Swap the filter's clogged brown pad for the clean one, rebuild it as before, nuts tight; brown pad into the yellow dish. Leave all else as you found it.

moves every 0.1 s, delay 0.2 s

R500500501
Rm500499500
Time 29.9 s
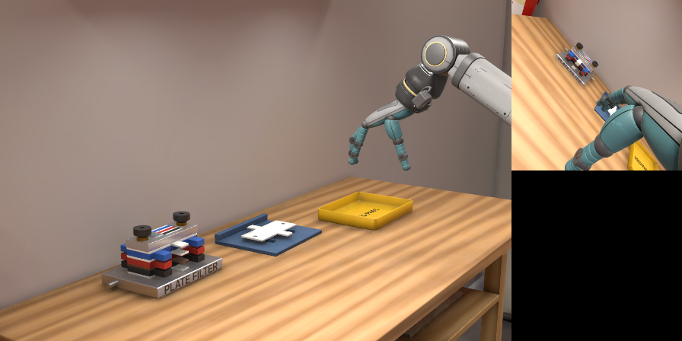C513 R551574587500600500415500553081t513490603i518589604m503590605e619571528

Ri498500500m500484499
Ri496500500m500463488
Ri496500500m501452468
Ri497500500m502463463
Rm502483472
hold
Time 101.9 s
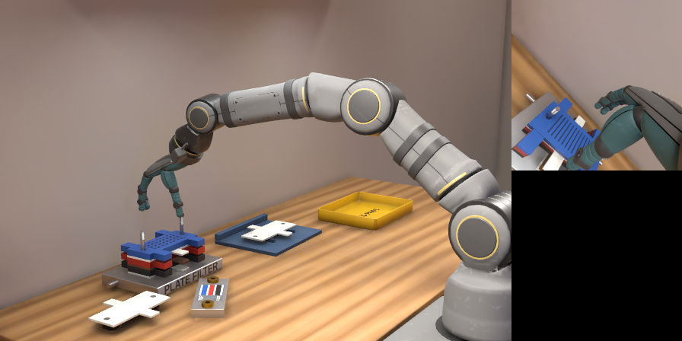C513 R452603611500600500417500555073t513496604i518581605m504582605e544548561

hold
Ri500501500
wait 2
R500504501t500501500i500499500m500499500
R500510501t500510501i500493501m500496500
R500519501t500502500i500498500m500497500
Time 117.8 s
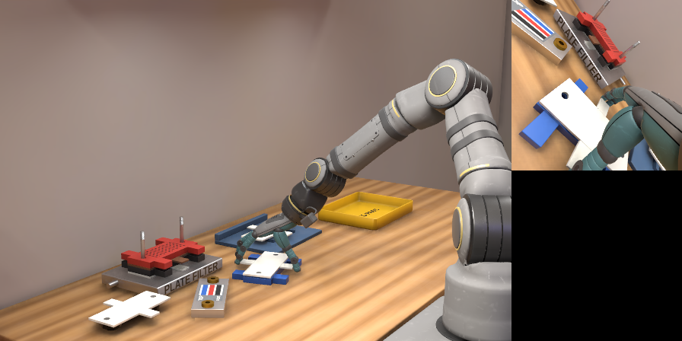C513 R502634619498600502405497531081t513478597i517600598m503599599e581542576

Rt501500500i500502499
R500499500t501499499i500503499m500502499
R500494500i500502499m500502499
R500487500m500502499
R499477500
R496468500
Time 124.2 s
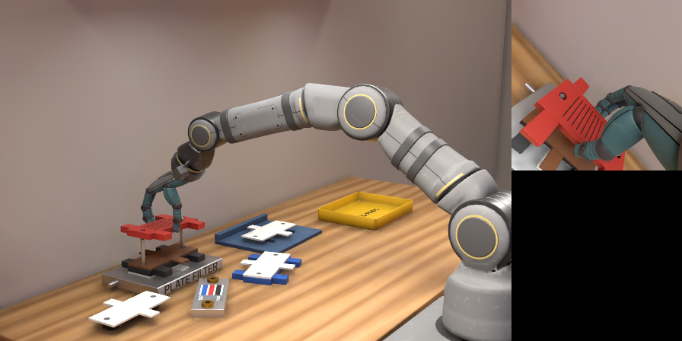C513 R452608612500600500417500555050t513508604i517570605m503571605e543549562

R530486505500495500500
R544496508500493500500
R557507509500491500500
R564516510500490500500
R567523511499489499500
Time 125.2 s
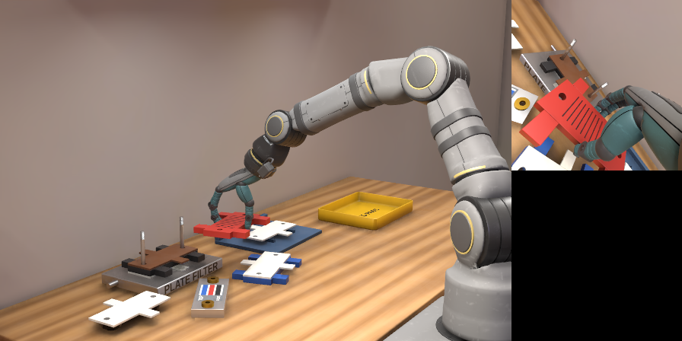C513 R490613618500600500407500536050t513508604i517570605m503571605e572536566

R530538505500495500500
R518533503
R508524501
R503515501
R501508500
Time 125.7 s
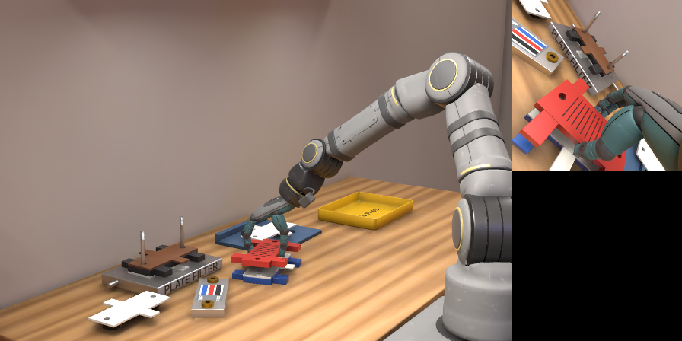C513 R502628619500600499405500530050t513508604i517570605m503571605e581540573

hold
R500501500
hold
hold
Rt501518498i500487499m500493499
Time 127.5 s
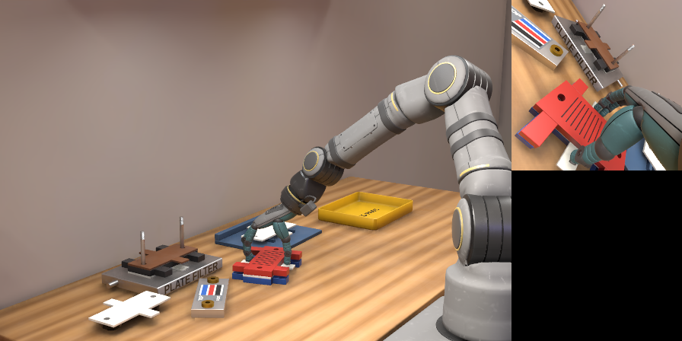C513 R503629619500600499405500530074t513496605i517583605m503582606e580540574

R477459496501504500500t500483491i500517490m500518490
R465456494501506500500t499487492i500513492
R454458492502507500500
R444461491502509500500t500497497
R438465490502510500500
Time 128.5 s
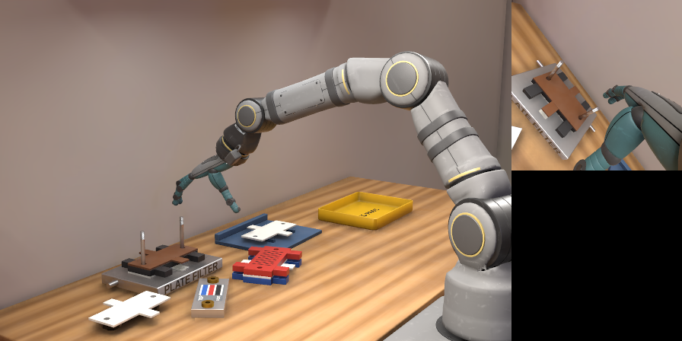C513 R467602614501600503412500548081t513473593i518605594m503606595e556539561

R462508493502506500500
R477513496
R489513499
R496509500
hold
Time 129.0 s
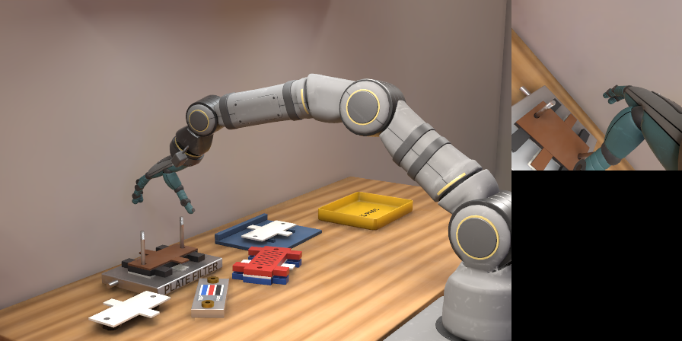C513 R452604611502600505417499555081t513473593i518605594m503606595e543548560

hold
hold
hold
R501505501
R501511501
R501522501
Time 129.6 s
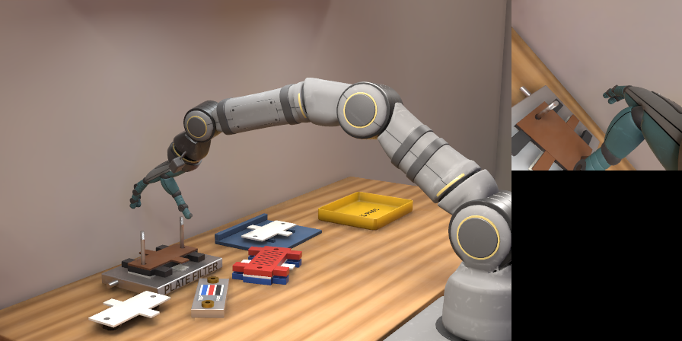C513 R452605611502600505416498555081t513473593i518605594m503606595e543548560

R501530501
R501536500
R501537500
R501536500
R500534500
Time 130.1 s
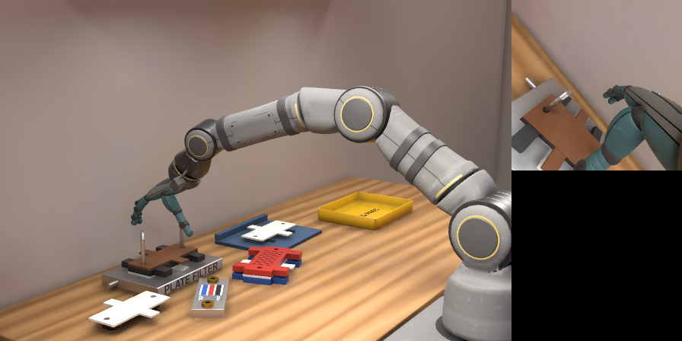C513 R452616612502600505416499555081t513473593i518605594m503606595e541550561

R500527500
R500520500
R500511500
hold
hold
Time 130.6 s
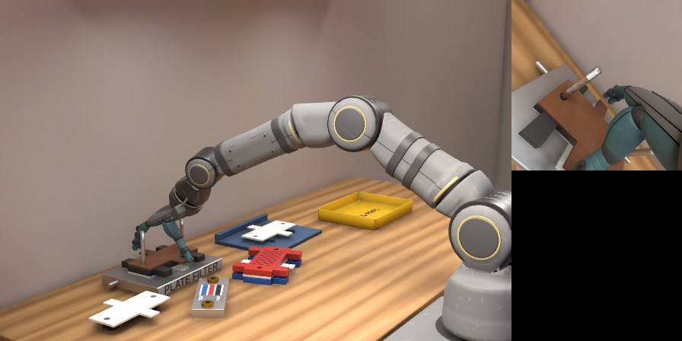C513 R452627611502600505416498555081t513473593i518605594m503606595e539554561

Rt500502502i500495503m500497502
Rt500504503i500493505m500495504
Rt500504503
Rt500503502i500495503m500495503
Rt500501501i500498501
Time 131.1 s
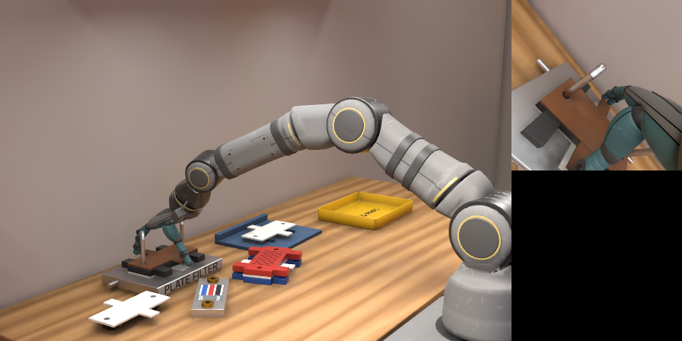C513 R452627611502600505416498555081t513476596i518600598m503602598e539554561

Rt500501500i500496501m500499500
Rt500504502i500495502m500499500
Rt500507503i500493503m500498500
hold
Rt500507503i499492504m500496502
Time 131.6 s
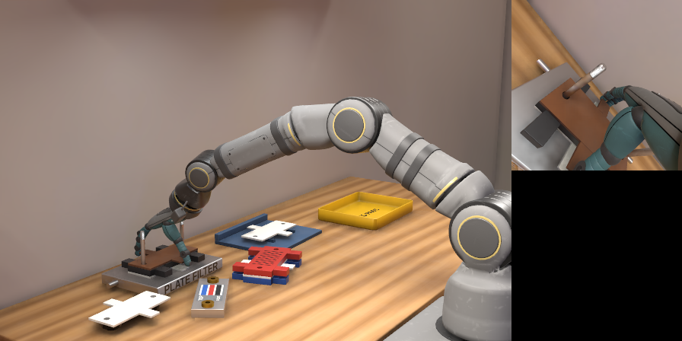C513 R452627611502600505416498555081t512479597i518598599m503598599e539554561

Ri499491504
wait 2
R501500500
R500498500t500504502i500492503
R500493500t500503501
R500486500
R500478500
R501472501t499502501
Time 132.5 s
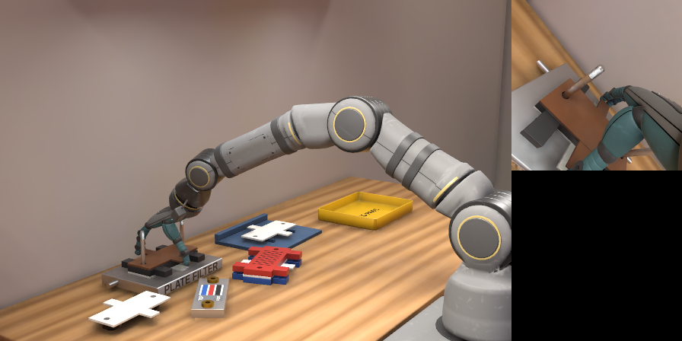C513 R452626611502600505416499555081t513480598i518598599m503598601e539553561

R500468501
R500466501t498502500
R500466500
R501467500
R502467501
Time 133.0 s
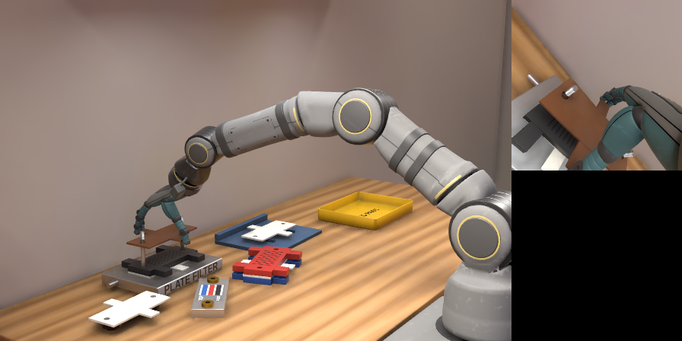C513 R452614611502600505416498555081t513480598i518598599m503598601e542550560

R505467504
R514470512
R524475521500501500500
R537484532
R546493540
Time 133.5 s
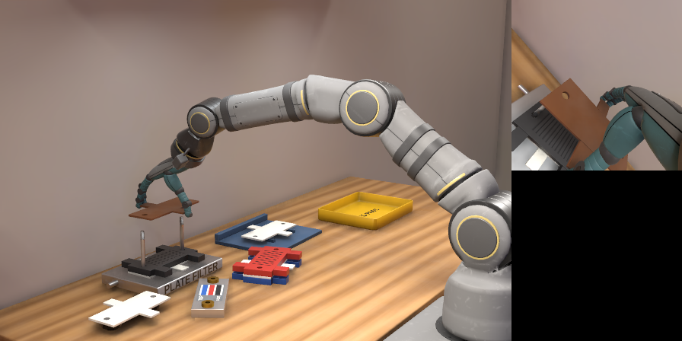C513 R455601614502600505417498555081t513481598i518598599m503598601e545546560

R552502546500501500500
R555507548t499500500m501496501e532494520
R555510548
R556511548501501499500
R555512547
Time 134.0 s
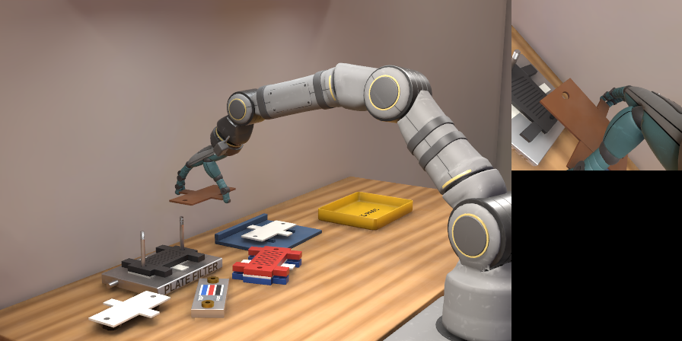C513 R475601631502600505417498556081t513480597i518598599m504598601e557542567

R555513547500502499500
R555513547
R555513548500502500500
R554516547
R552520545501501500500
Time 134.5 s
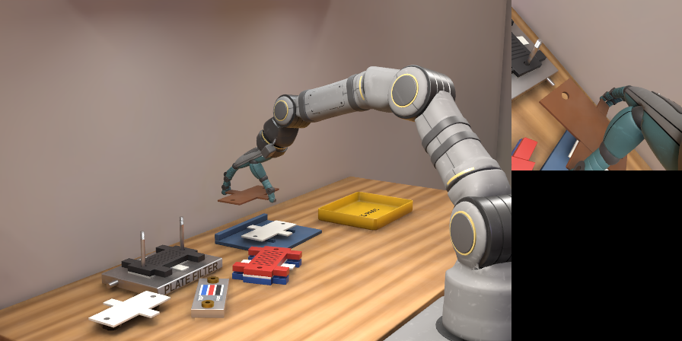C513 R497606650502600506418499558081t513480597i518597599m504597601e567545575

R545526539
R536530531
R524529520
R513524511
R505515505
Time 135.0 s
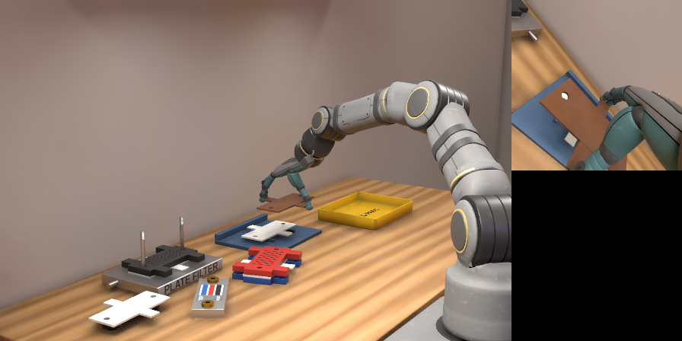C513 R515617665502600506419498558081t513480597i518597599m504597601e575553583

hold
hold
hold
hold
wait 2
R499500499
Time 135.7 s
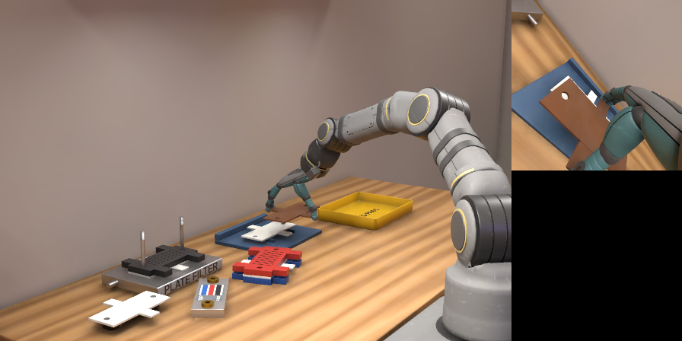C513 R516621666502600507419498558081t513480597i518597599m504597601e575554584

hold
hold
Rt500501501m499497501
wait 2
B500497500
B498489500
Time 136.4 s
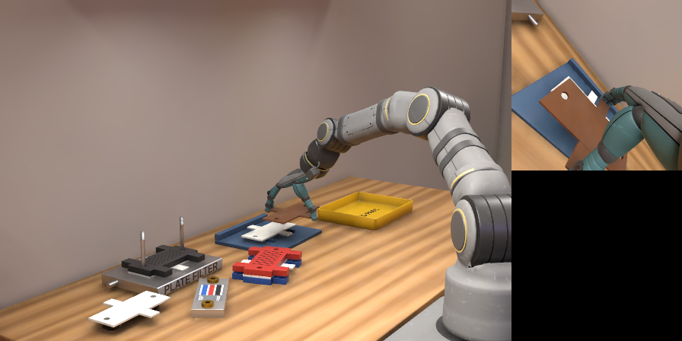C513 R516621666502600507419498558081t513479598i518597599m503597601e575554584

B497476500
B495463500
B494452501
R501500501 B493443501
B492436501
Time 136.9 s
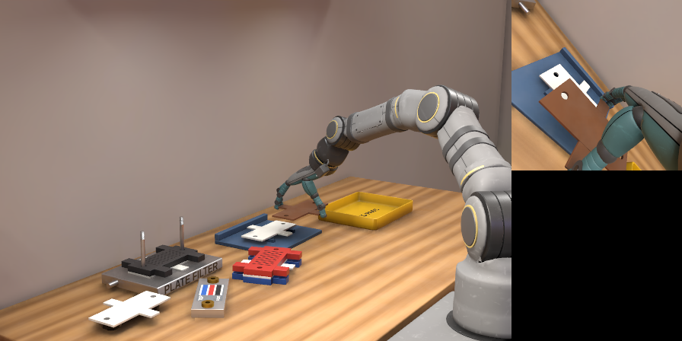C513 R525621675503600507419498558081t513479598i518597600m503597601e584554594

B491431500
B491429500
B491430501
Rt498502500m501497501 B492434501
B492441501
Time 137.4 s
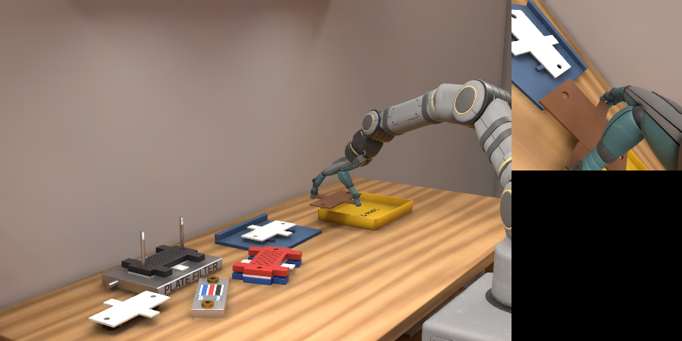C513 R548621700502600506419498558081t513479598i518597600m503597601e607554618

B493449500
B494460500
B496472500
B498485500
hold
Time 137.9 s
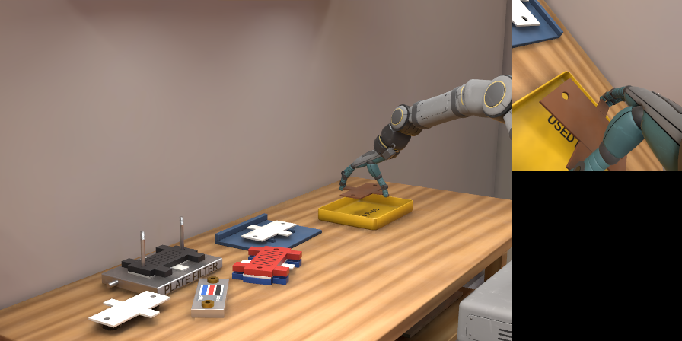C513 R564621718502600506419498558081t512480598i518597599m504597601e623554635

hold
hold
hold
hold
R499501501502500499500
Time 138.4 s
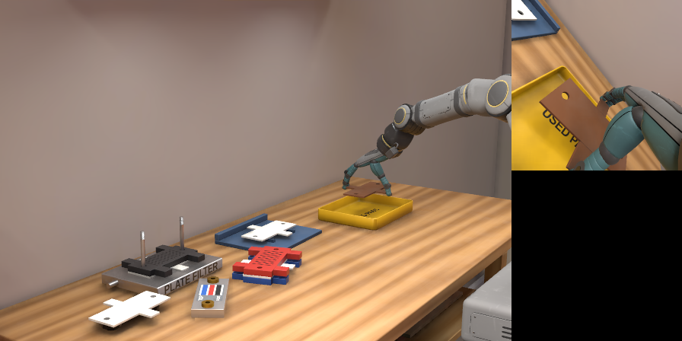C513 R565621718502600507419498558081t512480598i518597599m504597601e624554636

R498503501503500498500
R497507502505500496500
R497511502506500495500t500501501m499496501
R498518502505500496500
R498523501
R500527501
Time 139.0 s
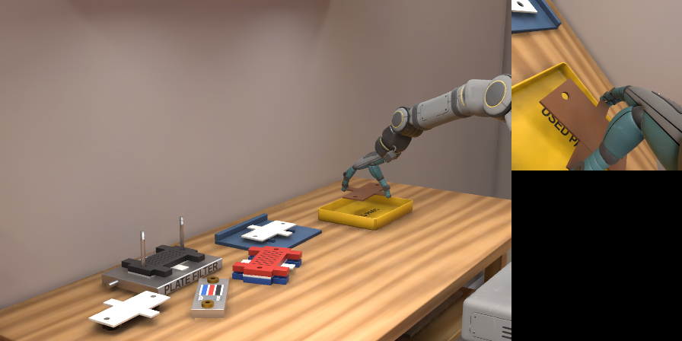C513 R564623719507599512418499558081t513480598i518597599m503597601e622554636

R500526500
R500521500
R500515500
R500509500t499502500i500492503
hold
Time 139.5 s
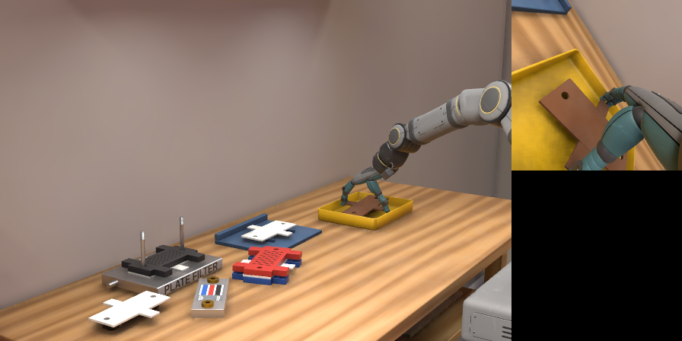C513 R564633719508599513419499558081t513479598i518597600m503597601e621558638

hold
hold
hold
Rt499501500i500496502m500499500
Rt500500501i500500501m500500501
Rt500499499i500501499m500501499
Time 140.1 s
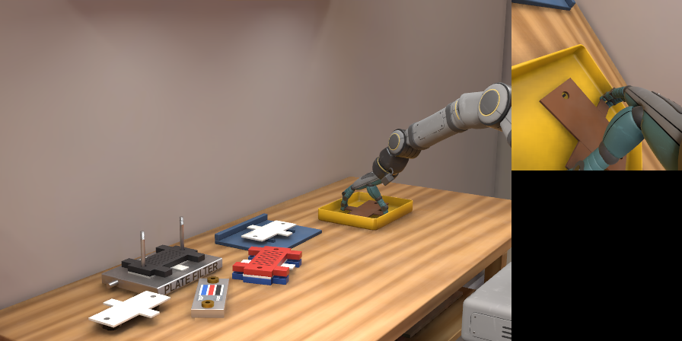C513 R564634719508599513418499558081t513480598i518599599m503598601e621558638

Rt500498499i500501499m500501499
Rt499498498i500501498m500502498
Ri500501499
Rt500499499i500501499
Rt500501500m500502499
R500496500
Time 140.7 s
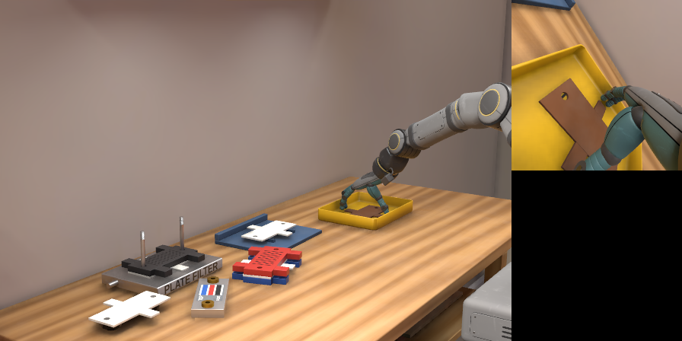C513 R564634719508599513418498558081t513477596i518600597m503600599e621558638

R500491500
R500483500t500499500
R500476500
R498470499
R496467497
R489467491m501500500
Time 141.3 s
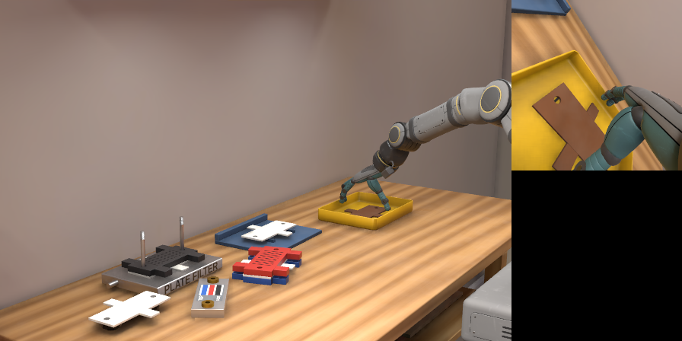C513 R564628719508599513419498558081t513477596i518601597m503602598e621556637

R479470483
R466475473499499501500t500498499i499502498m500502498
R455482465498499501500m500502498
R448489459497499502500
R445495456
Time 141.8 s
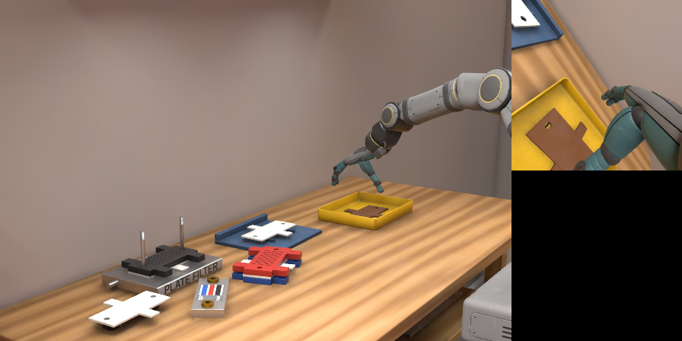C513 R555616712507599513418498557081t513476596i518602596m503603597e617549631

R444498455497499502500
R443500455
R443500456498499502500
R443501456498499502500
R444503456497499502500
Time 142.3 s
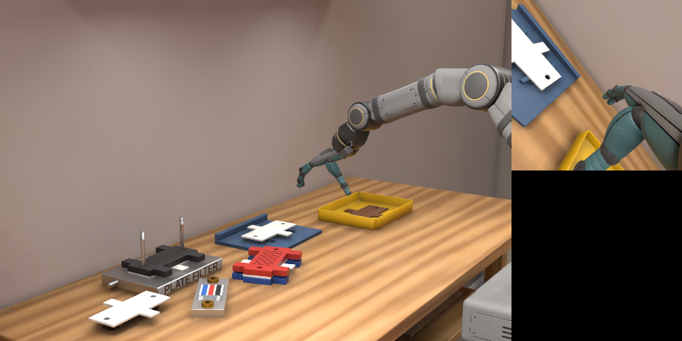C513 R532615694505599509418499557081t513475595i517603595m503604596e606547624

R445507456
R450513460498499502500
R457520466
R469524475
R481524485499500501500
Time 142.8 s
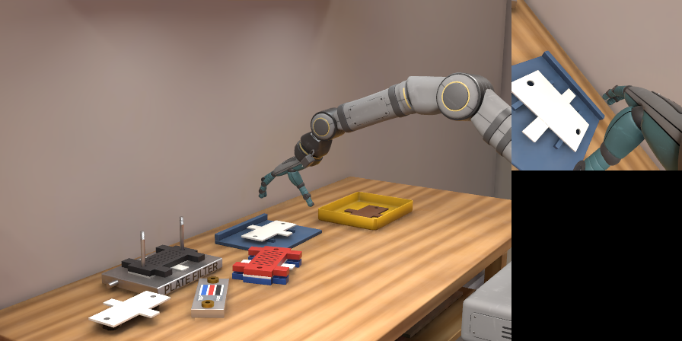C513 R510619678502600506417498556081t513475595i517603595m503604596e594552618

R491518493
hold
hold
hold
hold
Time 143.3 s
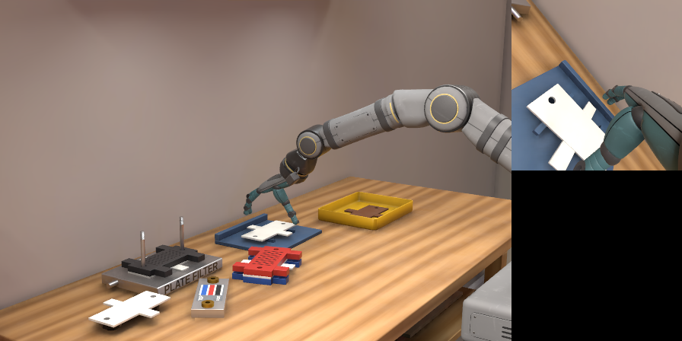C513 R505626674501600506417498556081t513475595i517603595m503604596e590555617

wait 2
R500503498
R500507496500499500500
R500514495
R500518496
R500517498
R500513499
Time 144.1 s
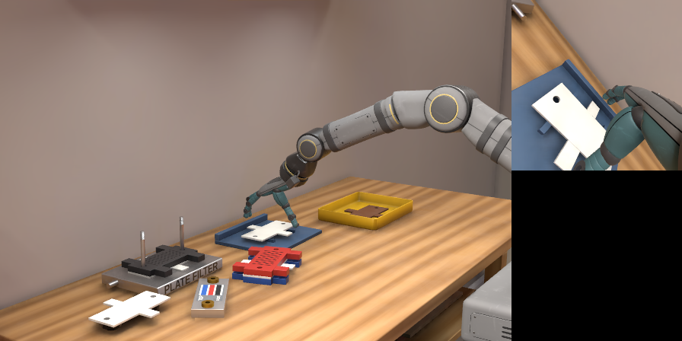C513 R505628673501600506417498555081t513475595i517603595m503604596e589556617

R500508500
hold
hold
Rt500503502i500499501m500497502
Rt500505503i500497502m500495503
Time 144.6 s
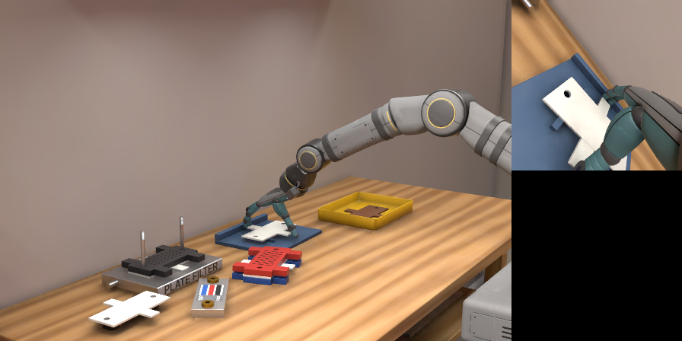C513 R505633672501600506416498555081t513475595i517603595m503604596e589558617

Ri500497503m500495504
Ri500497503m500496503
Rt500499500i500496503m500501500
Rt500499499i500499500m500499500
R501500500t500503501i500497501m500498500
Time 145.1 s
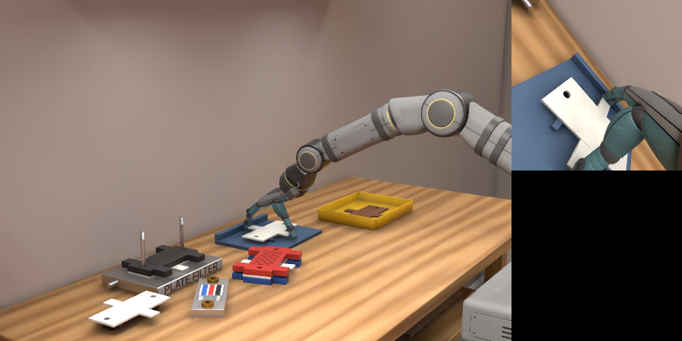C513 R505633672501600506416498555081t513479597i517601598m503600600e589557617

Rt500508503i500496501m500496501
Rt500509504
Rt500509504i500494503m500495502
Rt500508503
hold
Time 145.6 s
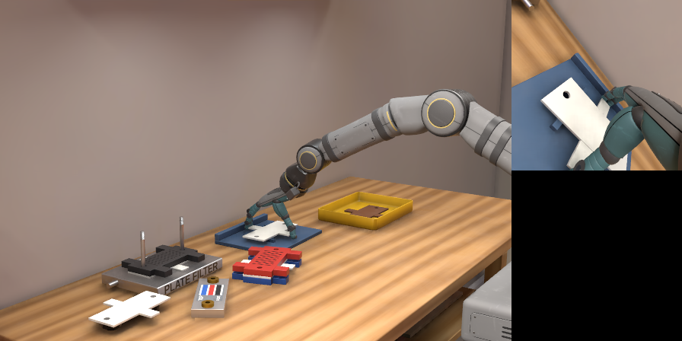C513 R505633672501600506416498555081t513480598i517599598m503599600e589557617

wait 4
R501501501
hold
hold
R501494501
R501487500t500506502i500495502
R500476500t499505502i500496502
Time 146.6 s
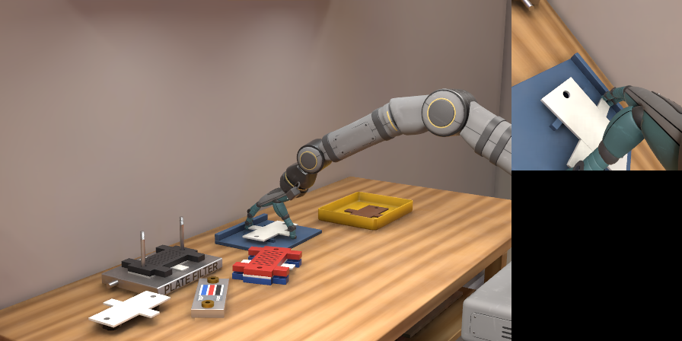C513 R505633672501600506416498555081t513481598i518599598m503598600e589557617

R500467499
R499456496499500500500
R499448492
R498443486498500501500t500504502
R498443482
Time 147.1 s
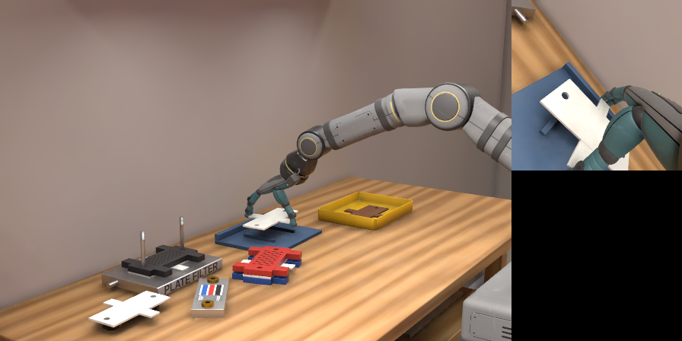C513 R505622672501600505416498555081t512481598i518599599m503599600e591552616

R499455482498500502500
R499469484
R499489489
R499501493i500497501m500496501
R500507497
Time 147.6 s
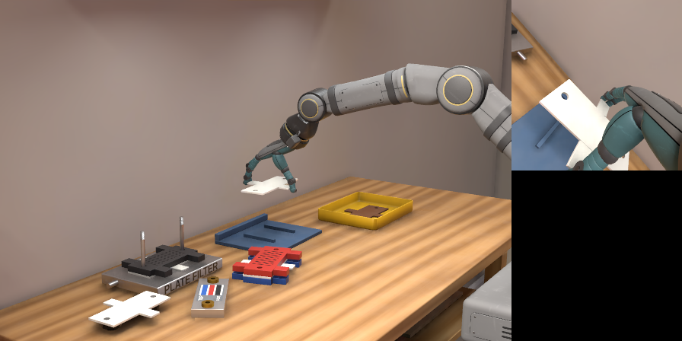C513 R504603665499600503417498555081t513480598i518599599m503598601e594545611

hold
hold
hold
hold
B500503500
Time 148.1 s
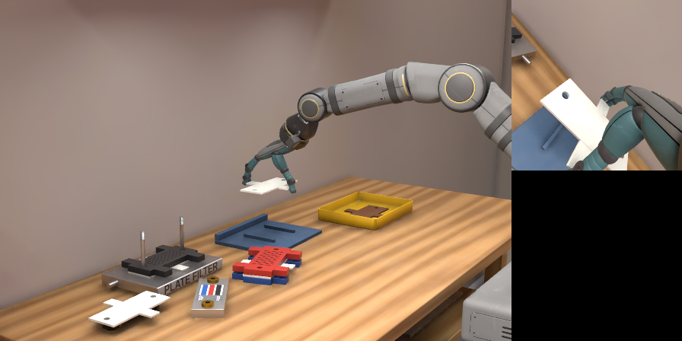C513 R504605664499600503417498555081t513480598i518599598m503598601e594545611

B502511500
B504524500
B506537500
B507548501
B508557501
B509564501
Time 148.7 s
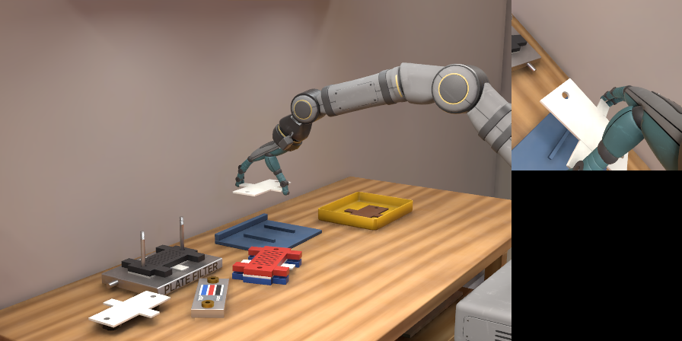C513 R497605656499600503417498555081t513480598i518599598m503598601e585545601

B510569501
B510570501
B510569501
B509565500
B508559500
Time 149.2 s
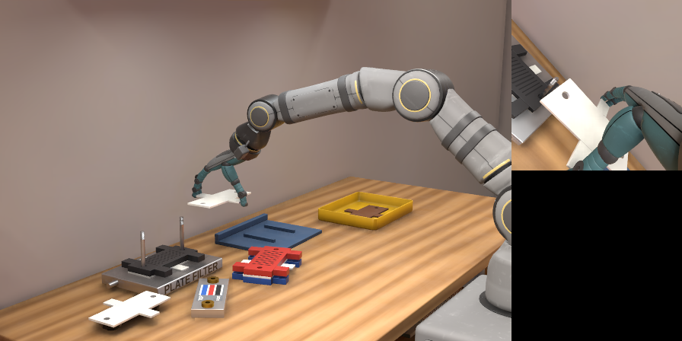C513 R473605632499600503416498555081t513480598i518599598m503598601e562545577

B507550500
B506540501
B504527501
B502514500
Rt500506502i500498501
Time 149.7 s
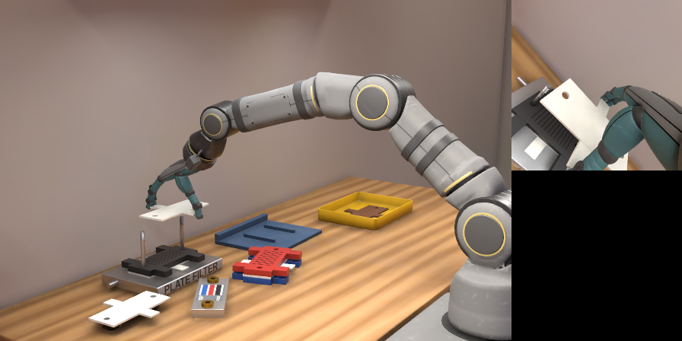C513 R455605613500600503416498555081t513480598i518599598m503598601e545545560

hold
hold
hold
hold
hold
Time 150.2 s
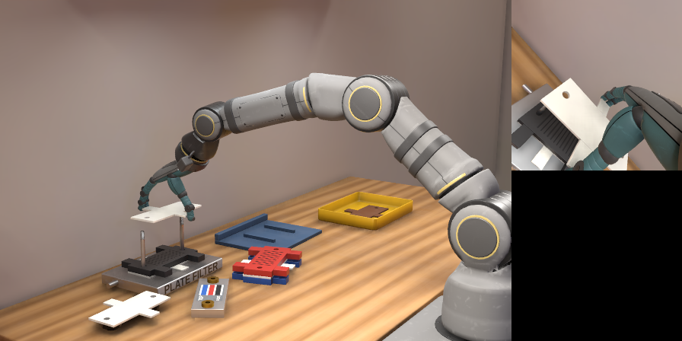C513 R454605611499600503416498555081t513481598i518599598m503598600e545545559

R499503500
R497507500
R495511500501500501500
R494513500
R495513500
R497513500
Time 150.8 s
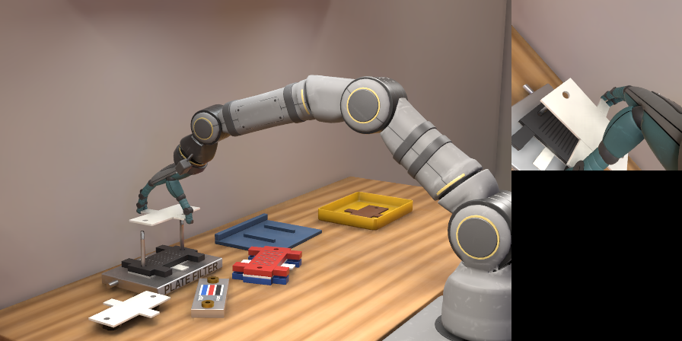C513 R453607611499600503416497555081t513481598i518599598m503598600e543546559

R499512500
R500511500
R500507500
Rt498505502m501495501
hold
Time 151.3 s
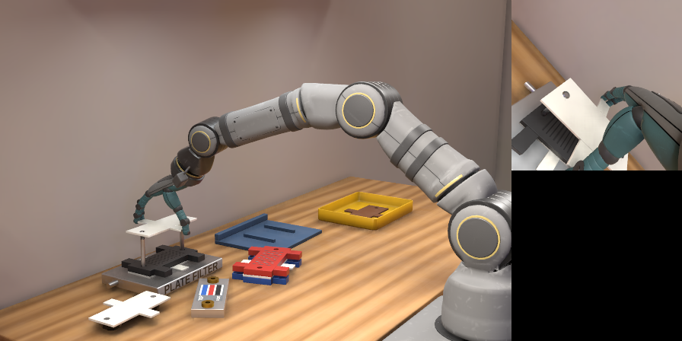C513 R452612611499600504416497555081t513481598i518599598m503598600e542548559

hold
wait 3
R501499501
Rt501505502
hold
hold
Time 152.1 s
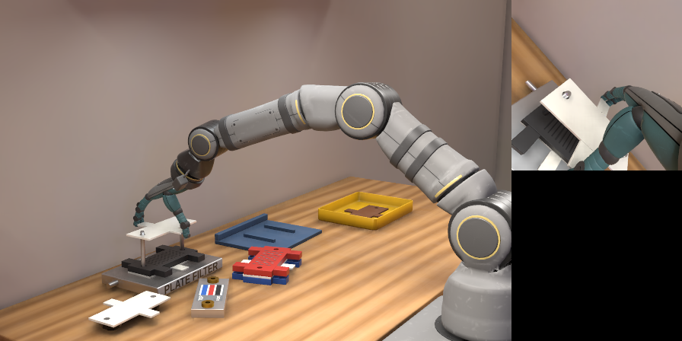C513 R452613611499600504416497555081t512481598i518599598m504599600e542548560

R500501500
R500502500500501500500
R500506500
R500508500
R501507501
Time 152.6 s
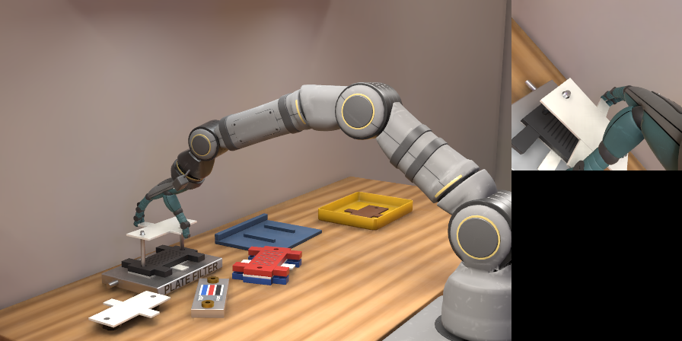C513 R452613611499600504416497555081t513481598i518599598m504598600e542548559

hold
hold
hold
hold
R500502500
